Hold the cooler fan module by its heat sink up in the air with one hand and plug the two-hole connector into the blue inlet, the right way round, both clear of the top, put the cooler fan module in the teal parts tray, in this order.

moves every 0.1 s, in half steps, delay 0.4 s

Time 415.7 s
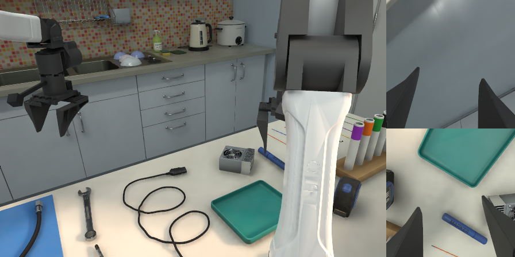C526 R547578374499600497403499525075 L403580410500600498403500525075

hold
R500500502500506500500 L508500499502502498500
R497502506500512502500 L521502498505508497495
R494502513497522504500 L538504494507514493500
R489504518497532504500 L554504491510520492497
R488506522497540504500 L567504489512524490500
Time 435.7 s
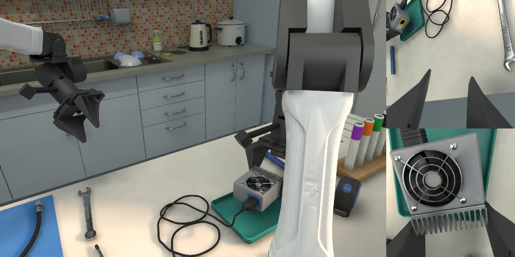C526 R537595367491599489427501569070 L441566386571562467432572488048

R497518491
R495514493
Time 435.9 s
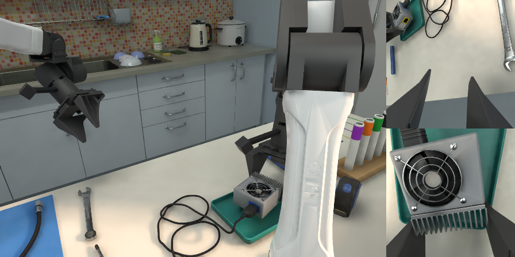C526 R537597366490599487427501568070 L441566386571562467432572488048

R495508491
R497508491
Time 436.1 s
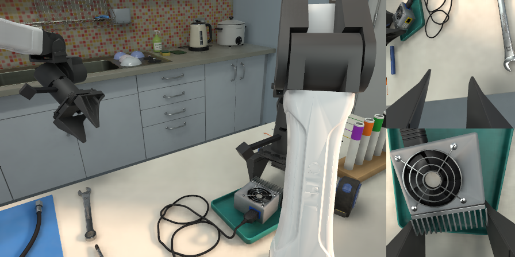C526 R537600365490599488427501569070 L441566386571562467432572488048

hold
hold
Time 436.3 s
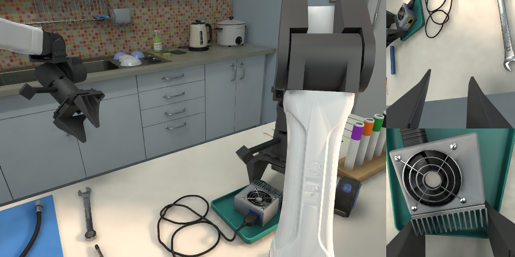C526 R537601365490599488427501569070 L441566386571562467432572488048

R497506491497500504510
R495502491
R495488493
R499472496500500502500
R504448501502500500500
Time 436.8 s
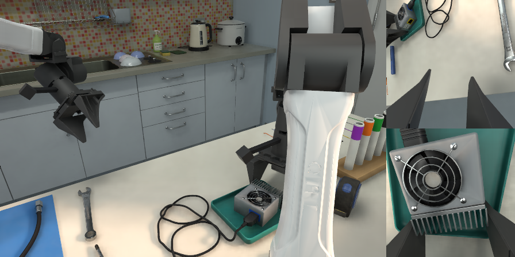C526 R537601365490599488427501569070 L441566386571562467432572488048

R503428509
R503410519508500499500
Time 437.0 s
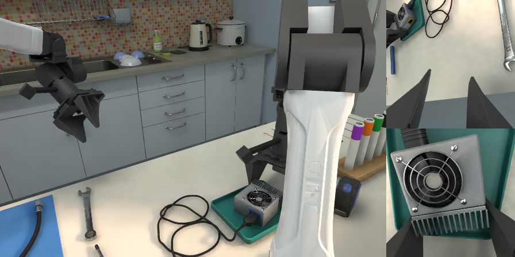C526 R537601365490599488427501569075 L441566386571562467432572488048

R504402525513500498500
R504408523513500498500
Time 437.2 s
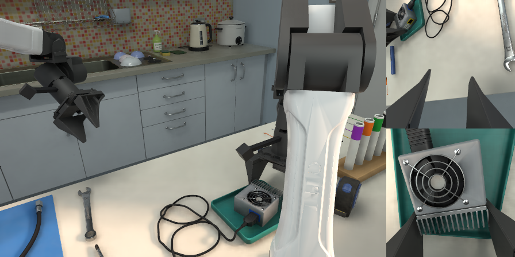C526 R537599364489598486427502569075 L441566386571562467432572488048

R503424517511500498500
R502452511
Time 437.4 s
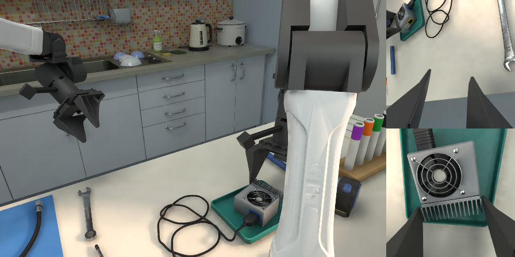C526 R537592365490599487427501569075 L441566386571562467432572488048

R501476504
hold
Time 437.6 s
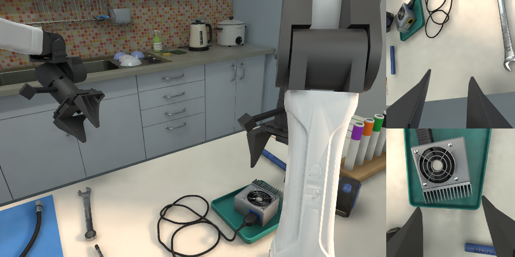C526 R537583368491599492427499568075 L441566386571562467432572488048

hold
hold
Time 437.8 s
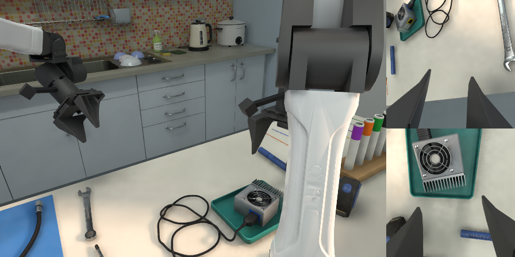C526 R538577369491599494427497568075 L441566386571562467432572488048

hold
hold
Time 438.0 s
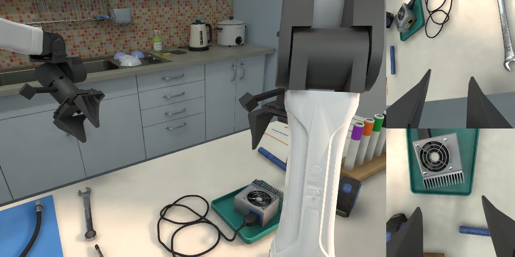C526 R538575369491599495427497569075 L441566386571562467432572488048

hold
hold
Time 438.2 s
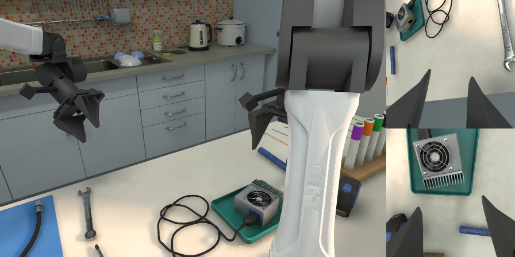C526 R538575369491599495427497568075 L441566386571562467432572488048

hold
hold
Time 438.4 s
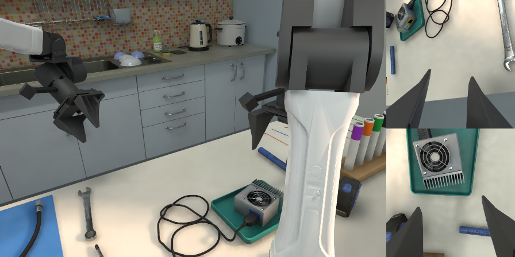C526 R538575369491599495427497568075 L441566386571562467432572488048

hold
hold
